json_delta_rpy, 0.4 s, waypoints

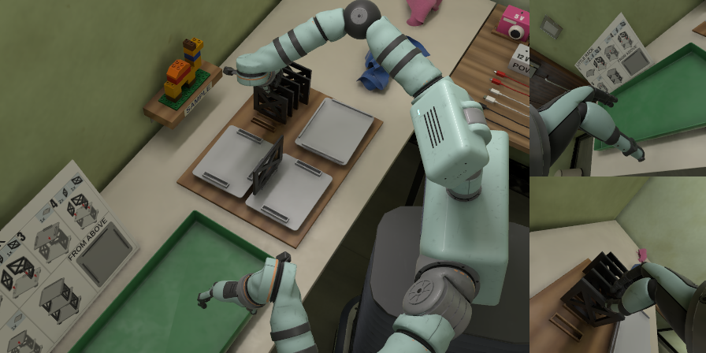R 543 -409 149, -3 -8 -100, -34 -94 9, 14, tips 13 26 105, 18 52 105, 4 53 105. L 483 285 245, 0 0 -100, -100 0 0, 81, tips 13 10 103, 18 -89 104, 3 -90 105. Base. Camera 308 810 1478, 11 -57 -82, -98 -21 1

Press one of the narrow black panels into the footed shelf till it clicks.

{"right": {"position": {"x": 0.0, "y": -0.6, "z": -1.8}, "rotation": {"roll": 0.0, "pitch": 0.0, "yaw": -0.4}, "grip": 0.18, "thumb": {"thumb_x": 0.1, "thumb_y": -0.2, "thumb_z": 0.0}, "index": {"index_x": 0.0, "index_y": 0.8, "index_z": 0.0}, "middle": {"middle_x": 0.0, "middle_y": -0.1, "middle_z": 0.0}}, "left": {"position": {"x": -0.1, "y": 0.4, "z": -0.1}, "rotation": {"roll": 0.1, "pitch": 0.0, "yaw": 0.0}}, "base": {"forward": -0.1, "left": 0.1, "turn_left": 0.0}}
